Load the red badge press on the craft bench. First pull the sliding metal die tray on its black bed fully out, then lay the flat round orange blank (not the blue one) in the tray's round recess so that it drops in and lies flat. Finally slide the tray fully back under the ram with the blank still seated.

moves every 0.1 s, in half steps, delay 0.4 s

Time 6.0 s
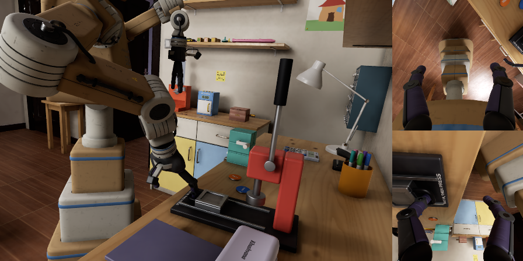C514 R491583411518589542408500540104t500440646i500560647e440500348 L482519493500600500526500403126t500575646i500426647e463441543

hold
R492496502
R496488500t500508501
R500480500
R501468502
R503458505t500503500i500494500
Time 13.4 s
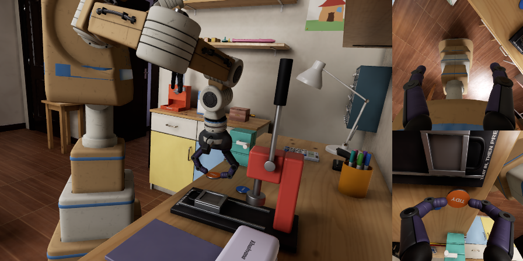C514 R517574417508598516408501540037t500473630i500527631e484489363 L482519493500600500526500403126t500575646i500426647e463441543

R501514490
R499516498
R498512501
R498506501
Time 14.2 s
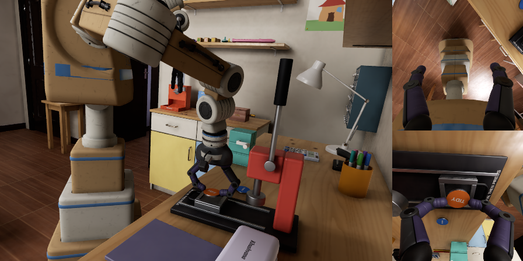C514 R516579401507598516408500540037t500473630i500527631e476487357 L482519493500600500526500403126t500575646i500426647e463441543

R496496502
R495494503
hold
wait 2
R499500503
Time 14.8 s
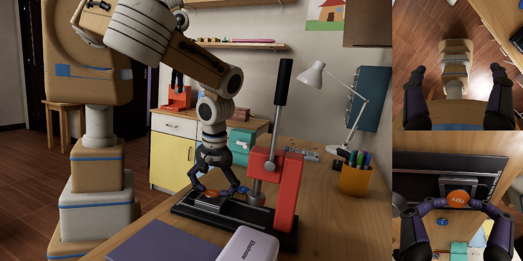C514 R516579401507598516408500540037t500473630i500527631e476488357 L482519493500600500526500403126t500575646i500426647e463441543

R499504503
R496506502
R496506502
R498502501
hold
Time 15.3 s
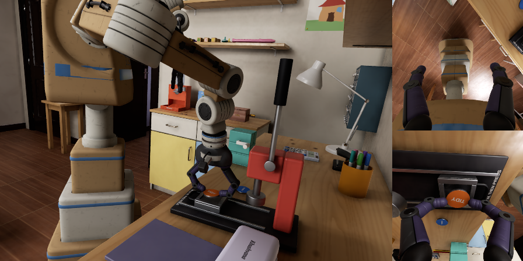C514 R516580402507598516408500540037t500473630i500527631e476488357 L482519493500600500526500403126t500575646i500426647e463441543

hold
R498496501
R500496500
Rt500501500i500499500
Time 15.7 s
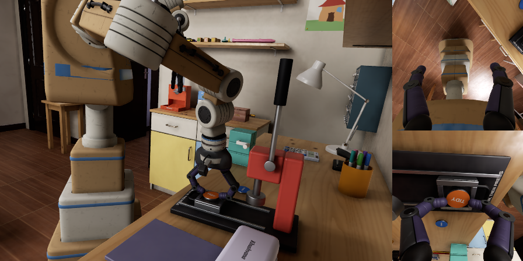C514 R516581402507598516408500540037t500473630i500527631e476488357 L482519493500600500526500403126t500575646i500426647e463441543

Rt500499500i500501500
Rt500496500i500503500
Rt500495500i500505500
Rt500495500
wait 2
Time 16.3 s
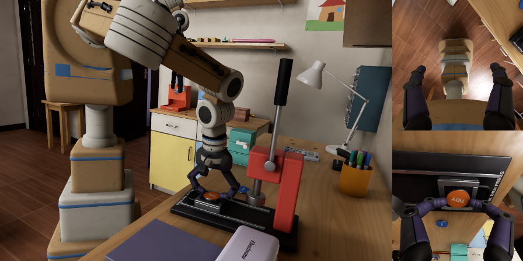C514 R516581402507598516408500540037t500473630i500527631e476488357 L482519493500600500526500403126t500575646i500426647e463441543

hold
R498496501
R498494501
hold
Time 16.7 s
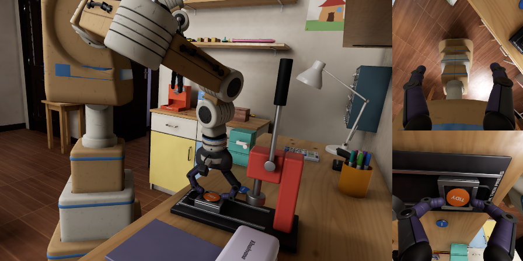C514 R516581402507598516408500540048t500467630i500532631e476488357 L482519493500600500526500403126t500575646i500426647e463441543

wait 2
R498486501
R496476502t500499503i500507508
R495470503t500493511i500512514
R490466503t500485515
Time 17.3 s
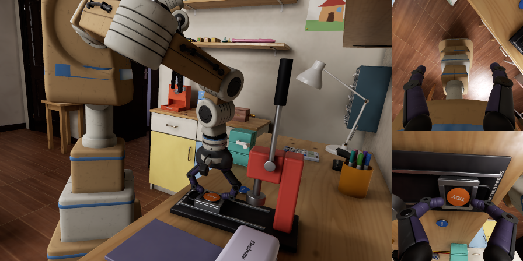C514 R516581402507598516408500540048t500467630i500532631e476488357 L482519493500600500526500403126t500575646i500426647e463441543

R478468510t500487512i500510509
R461476517
R444486523
R435494526
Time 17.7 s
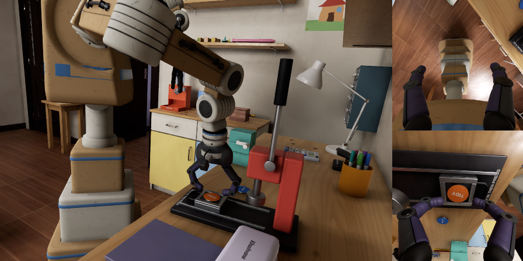C514 R516577402507598516408500540056t500465634i500538638e475487356 L482519493500600500526500403126t500575646i500426647e463441543

R429498529t500499500
R429500532t500499500
R426502531
R431504528
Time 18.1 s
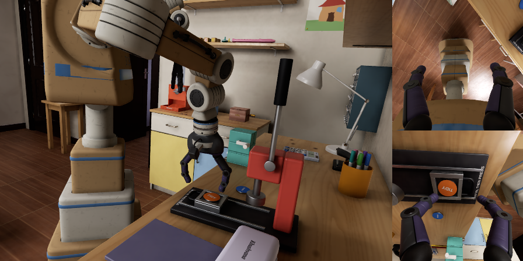C514 R509572405508598516408501540079t500453646i500548647e473485354 L482519493500600500526500403126t500575646i500426647e463441543

R444516523
R461530517
R480536509
R496534502
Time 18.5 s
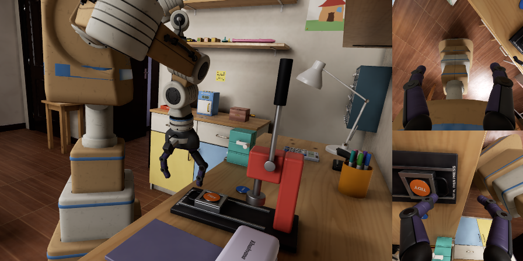C514 R494573411508598516408501540080t500452646i500548647e471485353 L482519493500600500526500403126t500575646i500426647e463441543

R507522496
R513508495
R515498494
R517496493
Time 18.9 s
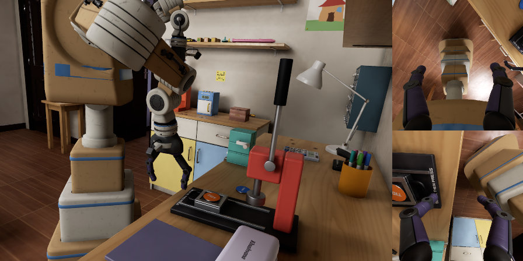C514 R486579414507598516408500540080t500452646i500548647e471489354 L482519493500600500526500403126t500575646i500426647e463441543

R522496490
R532498487
R542498482t500493500
R548498479t500492500
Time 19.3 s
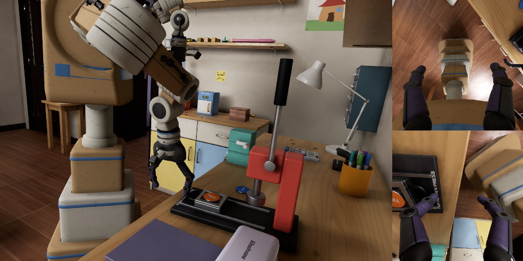C514 R488582413507598516408500540080t500452646i500548647e471490355 L482519493500600500526500403126t500575646i500426647e463441543

R552496479t500491500
R552496479t500490500
R550496479t500489500
R545496482t500489499
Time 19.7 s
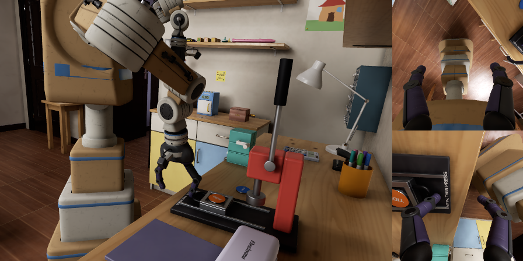C514 R494582410507598516408500540074t500457646i500548647e471489354 L482519493500600500526500403126t500575646i500426647e463441543

R537496484t500490499
R530496488t500491499
R521496493
R513496495t500492499
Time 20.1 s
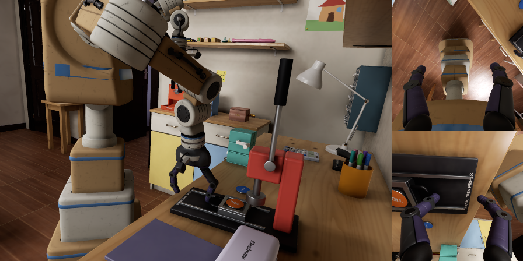C514 R505582406507598516408500540077t500454646i500548647e473489355 L482519493500600500526500403126t500575646i500426647e463441543

R510496497
R508496498
R506496499
R506496499
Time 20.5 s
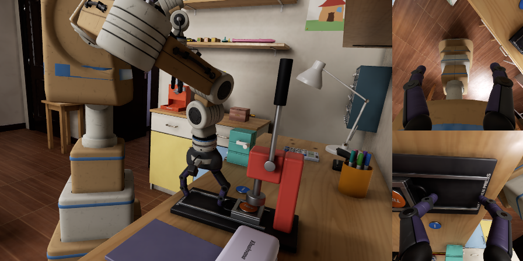C514 R511582403507598516408500540080t500451646i500548647e474489356 L482519493500600500526500403126t500575646i500426647e463441543

R506496499
Rt500494500
R504496500
R506496499
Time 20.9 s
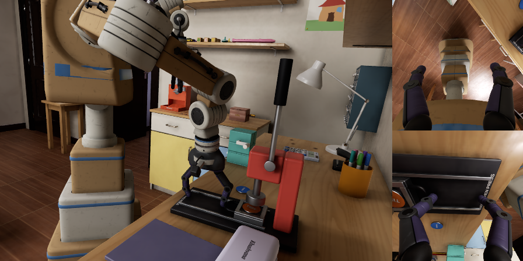C514 R512582402507598516408500540081t500450646i500548647e474489356 L482519493500600500526500403126t500575646i500426647e463441543

hold
R504496500
R504496500t500494500
R506496499
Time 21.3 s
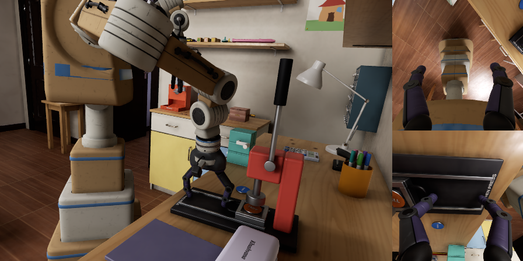C514 R513582402507598516408500540081t500451646i500548647e475489356 L482519493500600500526500403126t500575646i500426647e463441543

hold
Rt500493499
hold
Rt500492499
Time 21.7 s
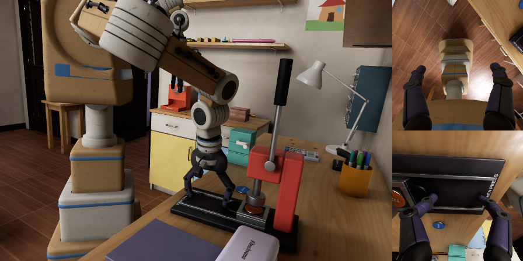C514 R513582402507598516408500540080t500451646i500548647e475489356 L482519493500600500526500403126t500575646i500426647e463441543

R501496502
R491492505t500491499
R481484511
R469472514
R460458519t500501501
R456438519t500505501
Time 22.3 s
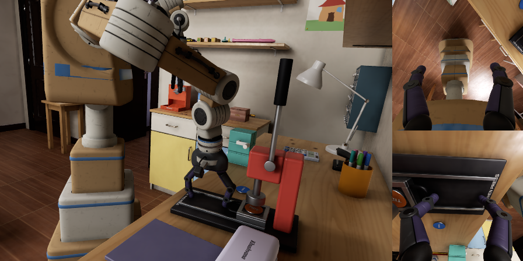C514 R514582402507598516408500540079t500453646i500548647e475489357 L482519493500600500526500403126t500575646i500426647e463441543

R456424519t500506501
R461426517
R469432514
R474446512t500501500
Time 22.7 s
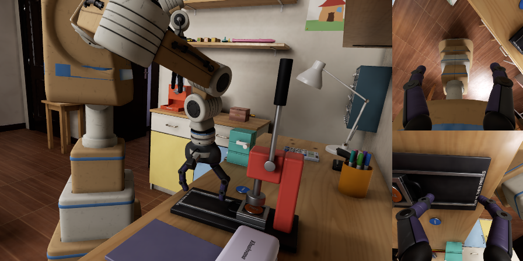C514 R508577404508598516408501540087t500445645i500548647e473487355 L482519493500600500526500403126t500575646i500426647e463441543

R481458508t500501500
R489476504
R495490503
hold
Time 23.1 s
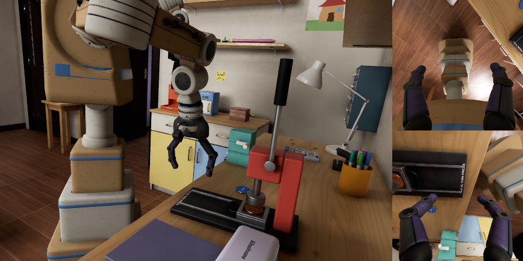C514 R501562408508598516408501540081t500450646i500548647e470482353 L482519493500600500526500403126t500575646i500426647e463441543

hold
hold
hold
hold
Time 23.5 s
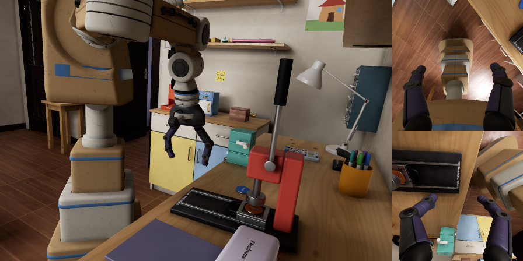C514 R498557408507598516408500540080t500451646i500548647e469480352 L482519493500600500526500403126t500575646i500426647e463441543

hold
hold
hold
hold
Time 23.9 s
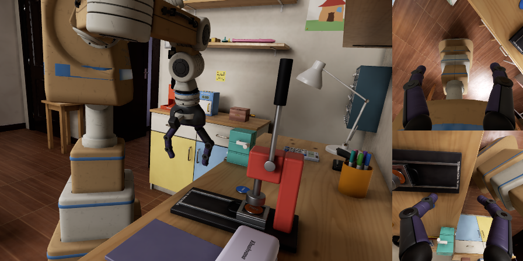C514 R498557408507598516408500540080t500451646i500548647e469480352 L482519493500600500526500403126t500575646i500426647e463441543

hold
hold
hold
hold
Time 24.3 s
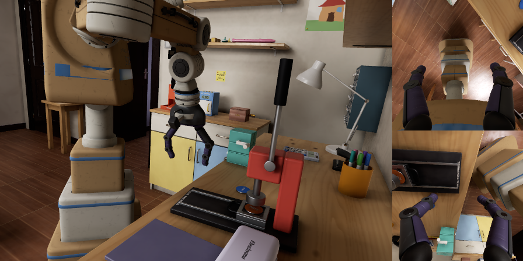C514 R498557408507598516408500540080t500451646i500548647e469480352 L482519493500600500526500403126t500575646i500426647e463441543

done
